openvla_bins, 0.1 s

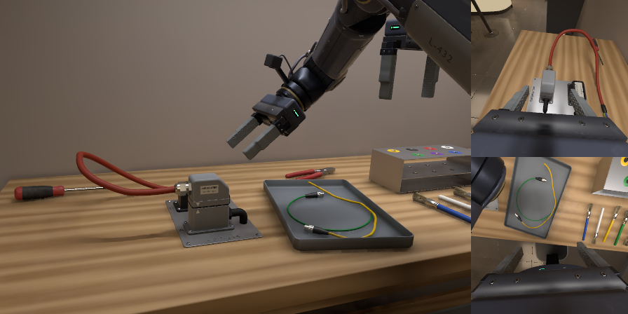R 312 -118 670, -2 97 25, 86 -11 49, 110. L 12 -21 709, -73 67 -9, -34 -25 91, 82. Camera 1167, 2 -97 -25

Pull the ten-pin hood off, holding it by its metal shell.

128 128 128 128 128 128 255 128 128 128 128 128 128 190
